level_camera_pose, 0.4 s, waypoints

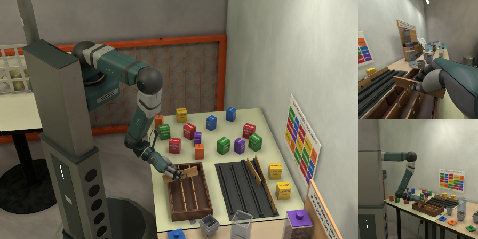R -18 1267 1314, 82 58 -1, 13 -20 -97, 0, tips 15 40 125, 21 54 125, 4 54 125. Base. Camera 1356, -1 60 80, 100 2 0
R495817579582558499513480403000t500500500i500500500m500500500 B500500500

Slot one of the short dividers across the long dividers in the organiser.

R499813584571569516514508401000t502516495i499490496m500495498
